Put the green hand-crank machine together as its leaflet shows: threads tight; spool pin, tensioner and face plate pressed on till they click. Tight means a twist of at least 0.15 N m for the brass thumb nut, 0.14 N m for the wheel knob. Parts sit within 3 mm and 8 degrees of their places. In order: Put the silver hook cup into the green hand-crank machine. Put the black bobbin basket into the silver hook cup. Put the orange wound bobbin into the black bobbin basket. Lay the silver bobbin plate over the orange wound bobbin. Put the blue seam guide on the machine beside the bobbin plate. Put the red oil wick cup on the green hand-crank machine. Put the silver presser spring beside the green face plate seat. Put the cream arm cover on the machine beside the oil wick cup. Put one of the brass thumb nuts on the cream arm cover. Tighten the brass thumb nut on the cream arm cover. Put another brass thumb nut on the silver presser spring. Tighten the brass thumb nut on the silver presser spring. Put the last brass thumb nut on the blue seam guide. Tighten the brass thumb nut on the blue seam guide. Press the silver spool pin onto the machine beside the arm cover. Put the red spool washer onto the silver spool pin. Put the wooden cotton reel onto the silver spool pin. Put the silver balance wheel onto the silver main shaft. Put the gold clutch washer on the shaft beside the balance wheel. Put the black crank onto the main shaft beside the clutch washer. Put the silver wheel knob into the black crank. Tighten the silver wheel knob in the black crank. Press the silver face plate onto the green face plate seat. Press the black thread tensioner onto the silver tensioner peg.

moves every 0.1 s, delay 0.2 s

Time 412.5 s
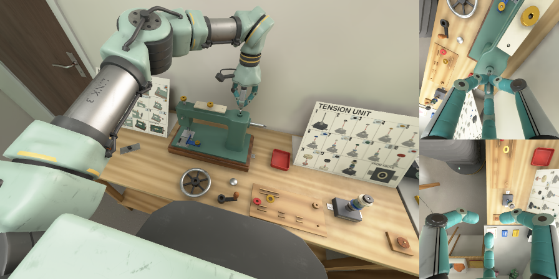C551 R602575272500600500574500568040t500472633i524514633m476514633e639528214 L530598371500600497431502573000t500507646i507496646m493496646e469534337 E516551

L498507499
L498508499
L498508499
L498498499
hold
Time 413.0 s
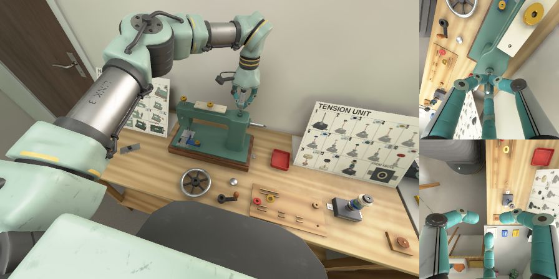C551 R602575272500600500574500568040t500472633i524514633m476514633e639528214 L530601372500600497431502573000t500507645i507496646m493496646e469535337 E516551

hold
hold
L498498498
hold
hold
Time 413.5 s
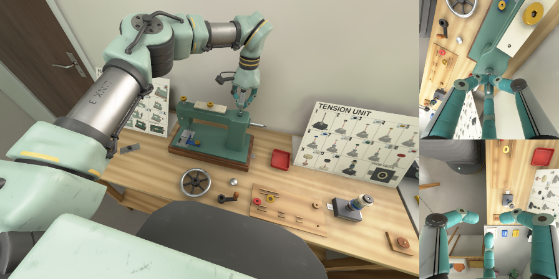C551 R602575272500600500574500568040t500472633i524514633m476514633e639528214 L530601371500600497431502573000t500507645i507496646m493496646e469535337 E516551

L498500499
L498502499
L498504499
L498505498
L498507498
